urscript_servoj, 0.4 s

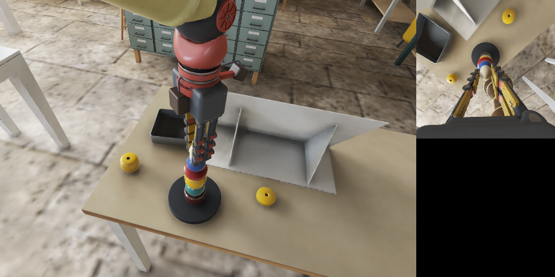R joints 41 27 31 61 0 61 -165, 560 -457 226, 0 0 -100, -82 -57 0, 29. Torso joints 255. Camera 255 -461 604, 67 -4 -74, 1 -100 6
servoj([0.7121, 0.4652, 0.5406, 1.0671, 0.0001, 1.0656, -2.8842])
rq_move(199)
set_torso([0.255])

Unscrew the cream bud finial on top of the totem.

servoj([0.7120, 0.4674, 0.5381, 1.0654, -0.0002, 1.0671, -2.8547])
rq_move(169)
